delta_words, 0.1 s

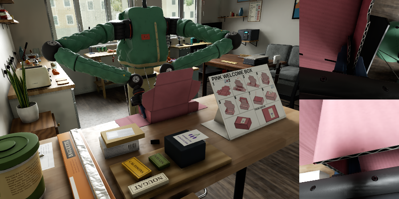R -48 502 1063, 24 84 -49, 90 -1 44, 2. L 85 500 1233, -1 100 -7, -45 6 89, 10. Base. Camera 526, -2 36 93, 100 5 0

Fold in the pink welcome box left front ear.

R down 4 near 1 cw 1 close 2 L left 1 up 1 tipaway 1 tipleft 1 open 40 B500500500
